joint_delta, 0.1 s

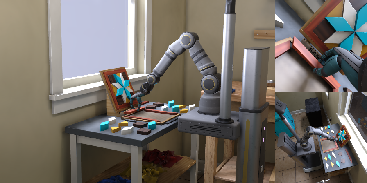R joints 4 26 3 117 -4 -1 3, 526 4 41, 1 1 -100, 100 -2 1, 20, tips 13 22 105, 18 54 105, 3 55 105. Torso joints 513. Base. Camera -568 1890 527, 49 -85 -17, -87 -50 1

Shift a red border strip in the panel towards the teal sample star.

R506512505493501493502485t501505499i500495499
